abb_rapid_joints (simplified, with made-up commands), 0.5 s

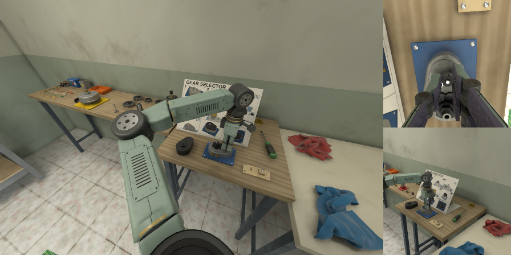R joints -35 101 78 108 75 98 39, 657 -161 924, 0 0 -100, -91 41 0, 14. Torso joints 615. Base. Camera 242 1 1357, 78 1 -62, 1 -100 0
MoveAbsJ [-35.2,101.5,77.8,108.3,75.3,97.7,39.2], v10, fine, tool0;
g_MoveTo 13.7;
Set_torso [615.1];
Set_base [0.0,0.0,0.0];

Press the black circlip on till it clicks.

MoveAbsJ [-35.1,101.8,77.5,108.0,75.0,98.0,39.2], v10, fine, tool0;
g_MoveTo 28.7;
